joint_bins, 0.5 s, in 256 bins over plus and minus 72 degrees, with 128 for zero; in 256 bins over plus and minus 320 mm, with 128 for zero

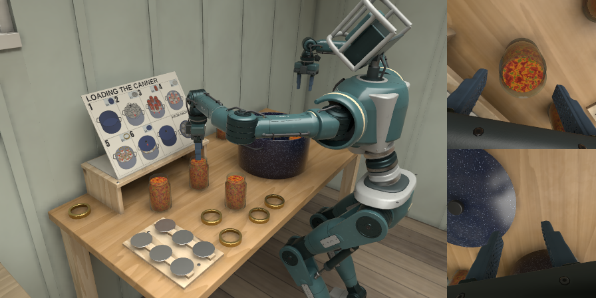R joints 126 61 -116 101 -72 94 -60, 438 -331 251, -1 0 -100, -99 -11 1, 50. L joints 99 62 -99 88 94 -89 -115, 490 380 154, 0 1 -100, -63 77 1, 84. Torso joints 308. Base. Camera -336 1241 765, 57 -69 -45, -77 -64 1

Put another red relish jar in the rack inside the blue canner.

128 128 128 128 128 128 128 116 124 128 123 128 126 137 128 195 128 128 128 128
